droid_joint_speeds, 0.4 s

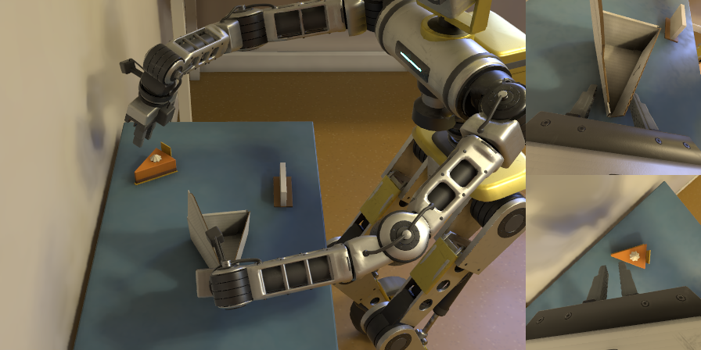R joints 78 24 -66 67 -128 102 85, 603 -217 893, 21 -26 -94, -77 -63 0, 20. L joints 61 19 -50 38 -81 91 -97, 548 121 782, -21 -72 -67, -96 28 0, 56. Torso joints 330. Base. Camera 870 1052 1835, -30 -71 -63, -92 39 0

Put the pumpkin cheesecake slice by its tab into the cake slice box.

[-0.02, 0.48, -0.22, 0.63, 0.25, 0.13, 0.72, 0.82, 0.00, -0.01, 0.00, -0.03, 0.00, 0.00, -0.02, 0.49, 0.003, 0.000, 0.000, 0.000]
